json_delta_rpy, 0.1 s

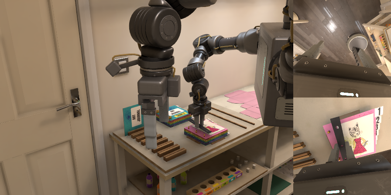R 363 -305 868, 1 -11 -99, -68 -73 7, 21. L 384 502 1247, 0 0 -100, 0 -100 0, 110. Base. Camera 258 1029 1521, 25 -90 -35, -97 -25 -4

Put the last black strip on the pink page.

{"right": {"position": {"x": 0.4, "y": 2.1, "z": -0.4}, "grip": 0.00}}
